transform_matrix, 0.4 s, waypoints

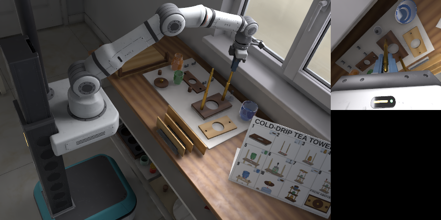R 744 -145 1010, 0 0 -100, -54 -84 0, 11. Base. Camera -242 -906 1884, 44 54 -71, 84 -53 11
matrix: 0.844 -0.536 0.002 0.744 -0.536 -0.844 -0.005 -0.145 0.005 0.003 -1.000 1.010; gripper: 0.011
base: 0.000 0.000 0.000

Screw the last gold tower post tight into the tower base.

matrix: 0.112 -0.994 -0.002 0.744 -0.994 -0.112 -0.005 -0.145 0.005 0.002 -1.000 1.008; gripper: 0.000
